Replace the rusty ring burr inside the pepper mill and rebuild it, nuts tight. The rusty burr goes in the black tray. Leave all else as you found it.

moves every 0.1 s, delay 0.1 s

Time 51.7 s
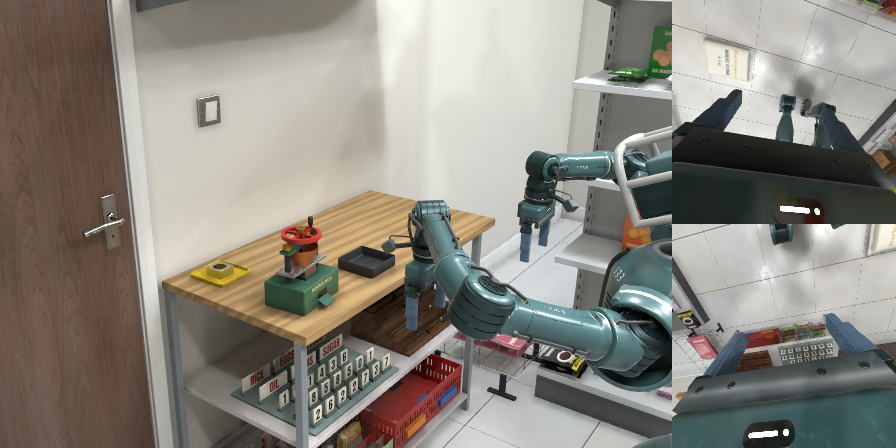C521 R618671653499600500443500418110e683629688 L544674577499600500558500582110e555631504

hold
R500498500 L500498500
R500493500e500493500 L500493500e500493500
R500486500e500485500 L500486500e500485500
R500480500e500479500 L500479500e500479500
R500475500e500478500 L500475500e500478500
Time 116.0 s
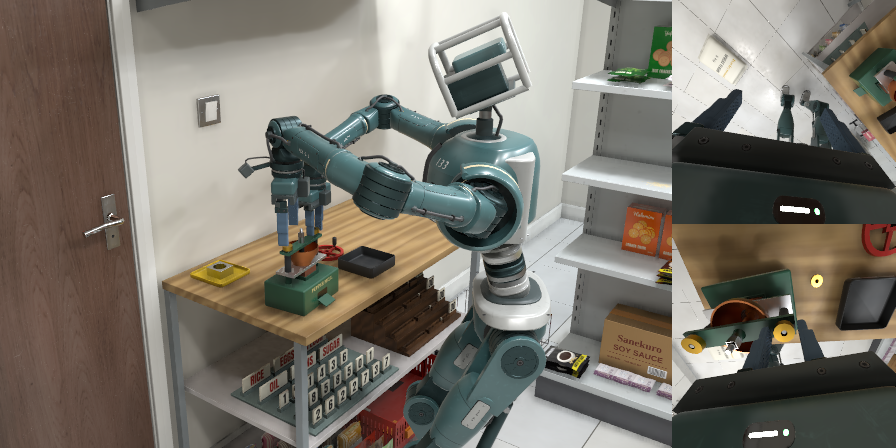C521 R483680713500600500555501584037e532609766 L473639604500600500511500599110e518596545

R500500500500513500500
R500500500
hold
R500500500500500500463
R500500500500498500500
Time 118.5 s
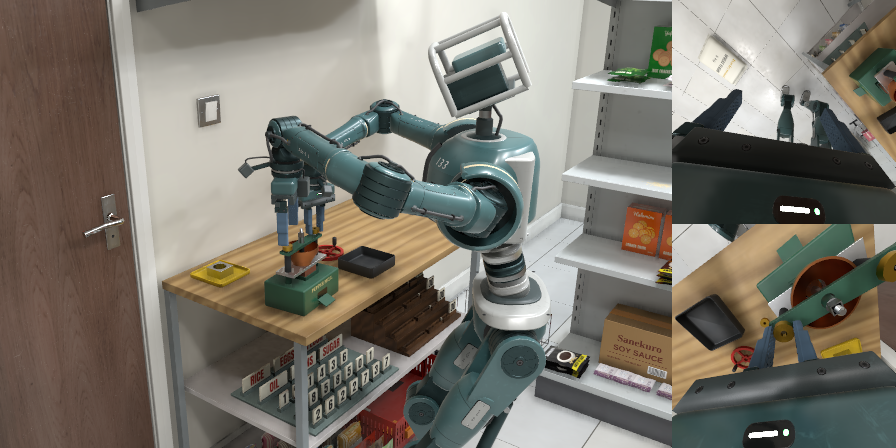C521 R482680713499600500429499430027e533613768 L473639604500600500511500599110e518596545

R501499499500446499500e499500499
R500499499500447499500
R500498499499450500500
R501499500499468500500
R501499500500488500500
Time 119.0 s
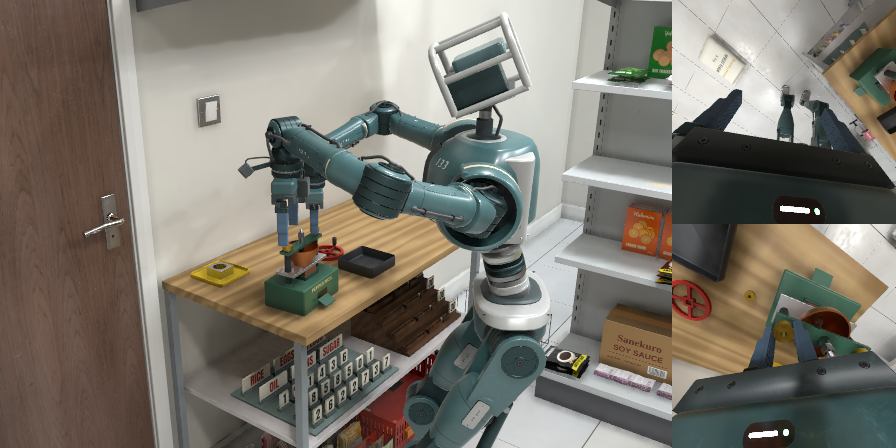C521 R482680713500600500517500401027e532614768 L473639604500600500511500599110e518596545

hold
hold
R504489500500508500500
R509481501500517500500
R523485502500533499500e514489509
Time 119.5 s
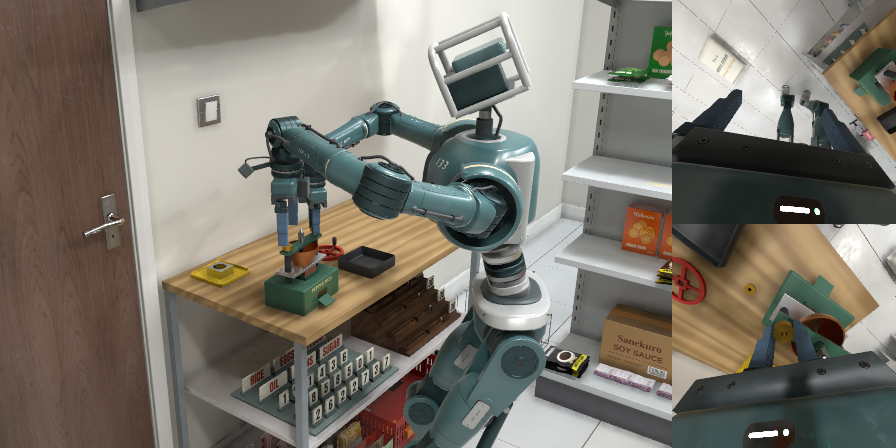C521 R482678713499600500523500403027e533614768 L472639604500600500511500599110e518596545

R531496503500546500500
R535510504500553500500
R534521504500554500500
R531530503500555499500
R528537502500555499500e511513509
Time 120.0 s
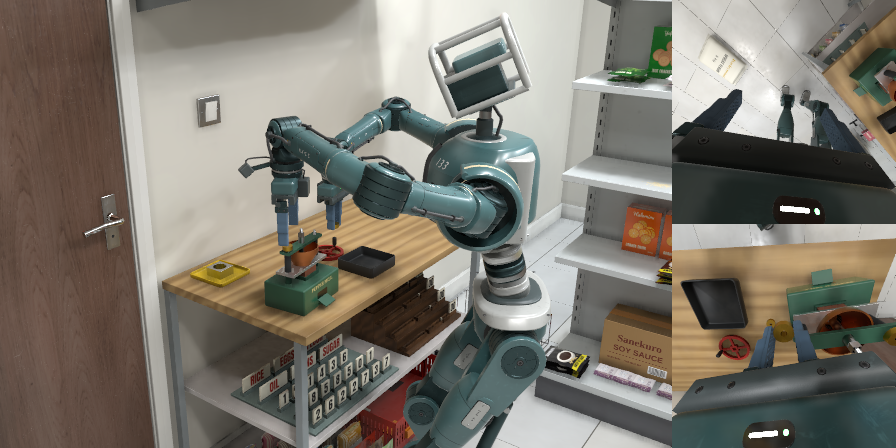C521 R498679715499600500447500415027e542613774 L473639604500600500511500599110e518596545

R523544502500555500500e507515506
R519549502500555500500e503520503
R515555501500555500500e498524501
R511557501500553500500
R507553500500546500500
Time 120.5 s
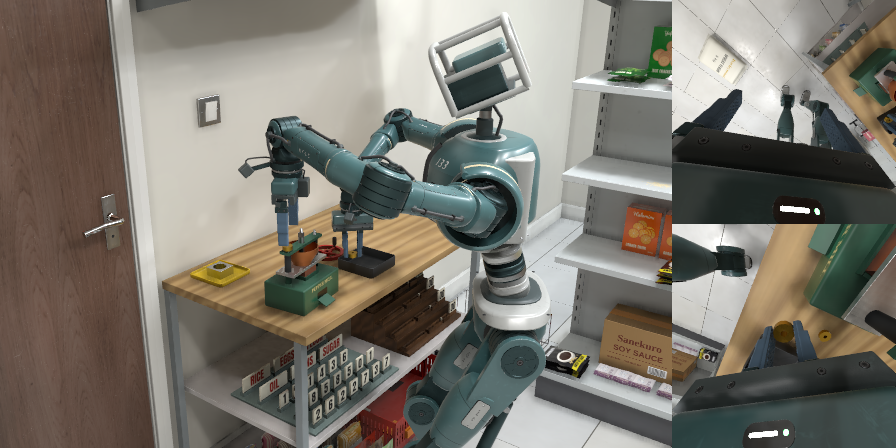C521 R509703716500600500400500499027e544623777 L473639604500600500511500599110e518596545

R504545500500537500500
R501531500500521501500
R500519500
R500509500
R500503501500500500500
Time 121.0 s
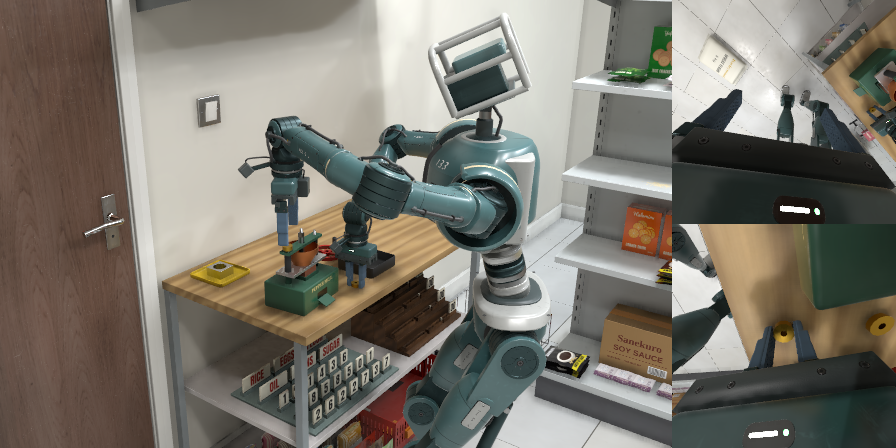C521 R511724716500600499413500550027e542634774 L473639604500600500511500599110e518596545

hold
hold
R500502501501500500518
hold
hold
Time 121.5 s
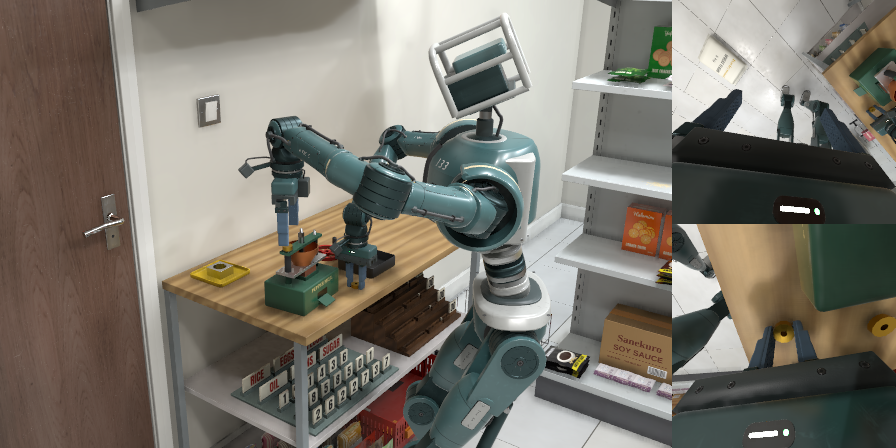C521 R511724716500600499413500550027e542634774 L473639604500600500511500599110e518596545

hold
hold
hold
R500492500500503500500
R499477499500509500500
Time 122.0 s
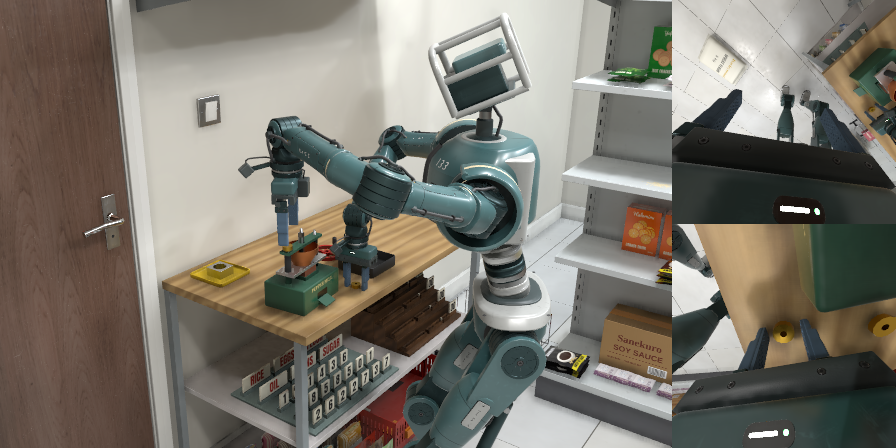C521 R511724716500600500414500550045e542634774 L473639604500600500511500599110e518596545

R497461498500520500500e506482506
R494450496500532500500e505479505
R490445493500540500500e501479502
R486446491500544499500
R481447487500547499500
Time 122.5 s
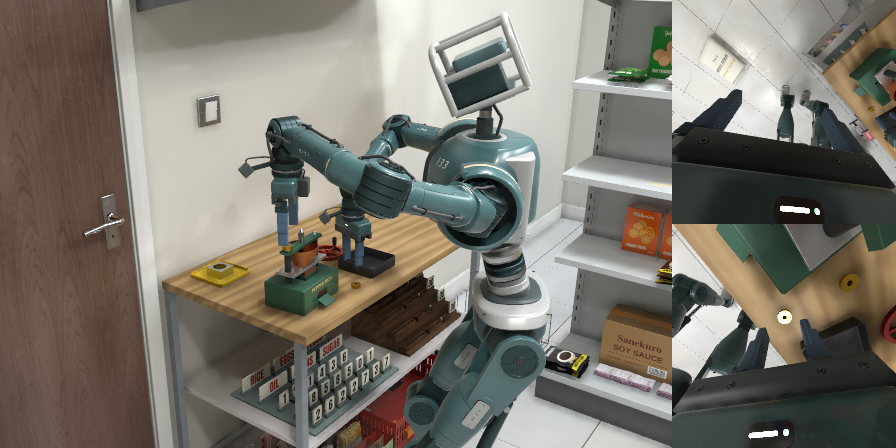C521 R508701714499600500449500586045e544626776 L473639604500600500511500599110e518596545

R476449484500549500500
R473454481501550500500e477480484
R470458479501551500500e473477478
R467462477500551500500
R465467476500552500500
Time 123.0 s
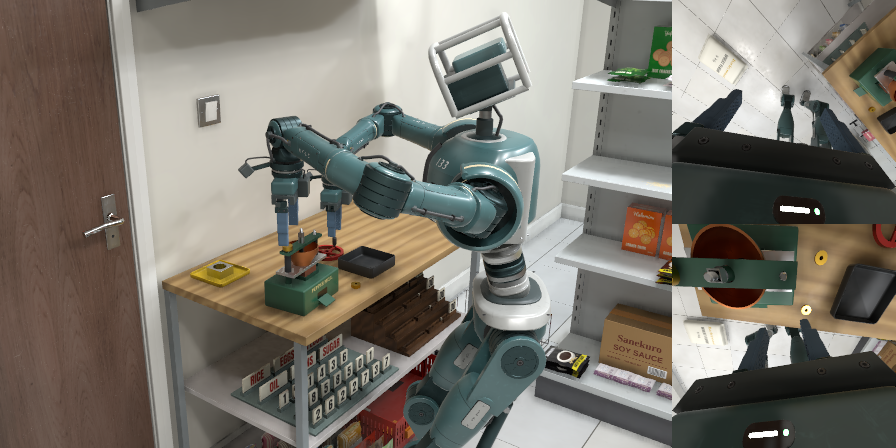C521 R495676705500600500535500594045e534616769 L473639604500600500511500599110e518596545

R463473475500552500500
R462479474500551500500
R461486473500551501500
R460494472500551501500e475490461
R466506476500547500500
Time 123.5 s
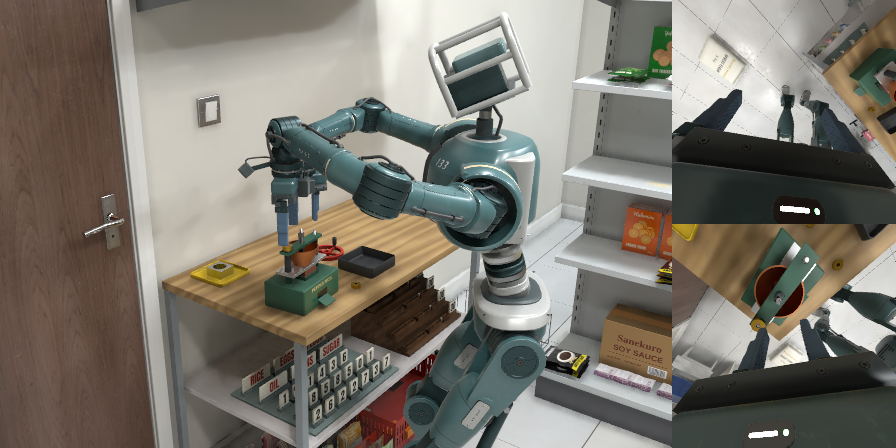C521 R475664691500600500596500527045e520609753 L473639604499600500511500599110e518596545

R476519484500538501500
R487522492500526501500
R494512497500512501500
hold
hold
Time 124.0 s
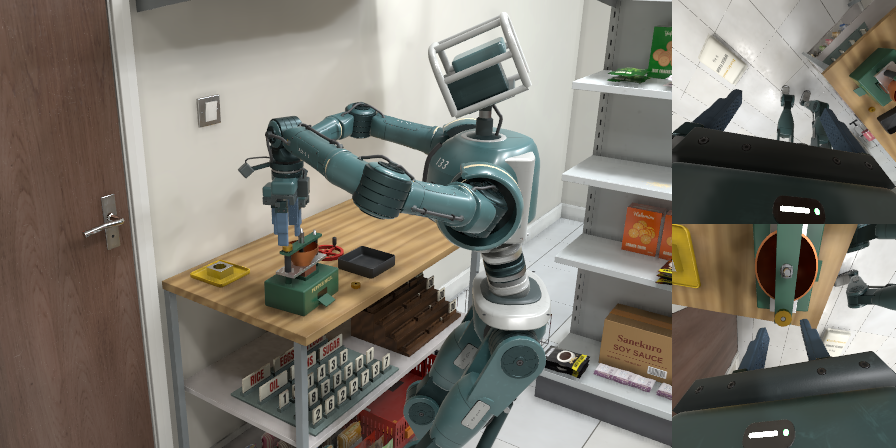C521 R466670684500600500597500478045e514610741 L473639604500600500511500599110e518596545

hold
R501510501
R501519501
R501522501
R500518501
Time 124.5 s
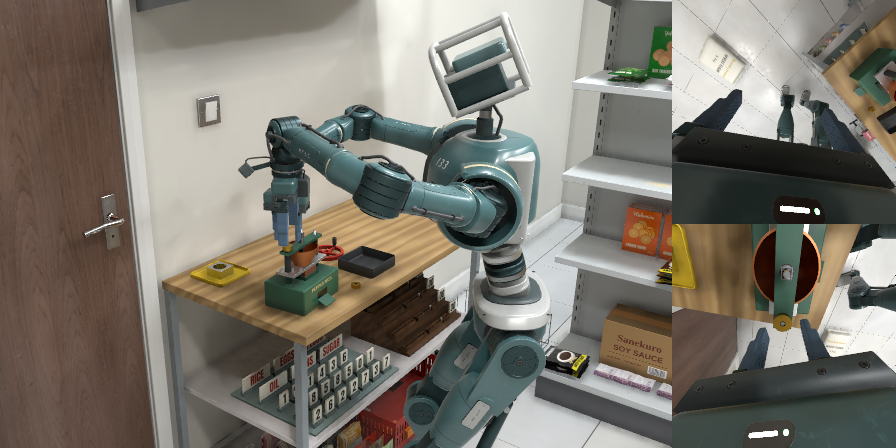C521 R466675685500600500598500478045e513611742 L473639604500600500511500599110e518596545

R500515501
R500512500
R500506500
hold
R500500500
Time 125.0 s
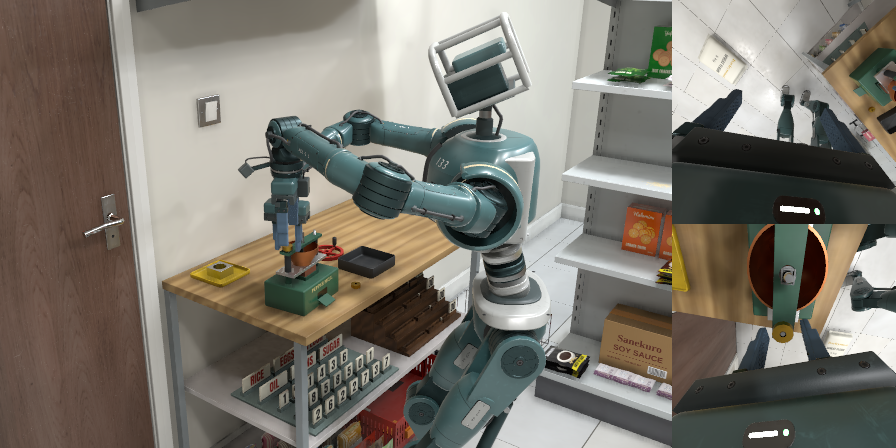C521 R466681685500600500598500478045e513615742 L473639604500600500511500599110e518596545

hold
R500500500500500500460
R499500500500500500460
R499500500500496500460
R499500500500478500500
R500500499500458500500
R500500500500447500500
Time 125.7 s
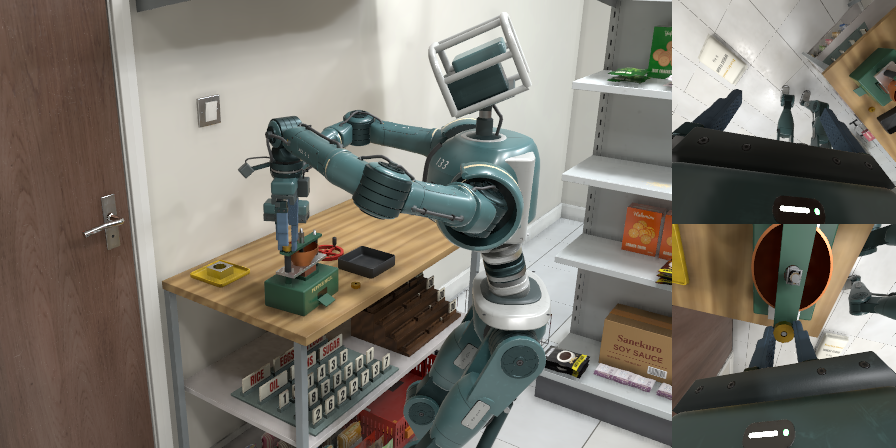C521 R466681685500600500600500491025e513615742 L473639604500600500511500599110e518596545

R500500500500444500500
R500500500500444500500
R500500500500444499500
R500500499500444499500
R500500499500445500500
